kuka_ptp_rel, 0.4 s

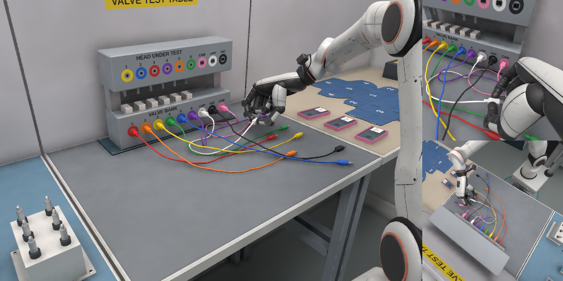R joints 31 26 89 31 74 -79, 661 -131 891, -9 48 -87, 98 22 1, 0, tips 25 55 154, 25 85 156, 9 64 90, -14 61 80, -31 59 73. Torso joints 357. Base. Camera -83 460 1312, 77 -45 -45, -50 -87 1

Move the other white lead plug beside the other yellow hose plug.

PTP_REL {A1 7.97, A2 5.62, A3 -6.54, A4 -18.18, A5 26.14, A6 -28.09}
SET_thumb({thumb_x 0.5, thumb_y 4.0, thumb_z -1.0})
SET_index({index_x 0.7, index_y -2.4, index_z -0.4})
SET_middle({middle_x 0.0, middle_y -0.1, middle_z -1.0})
SET_little({little_x -0.8, little_y 1.3, little_z -0.6})
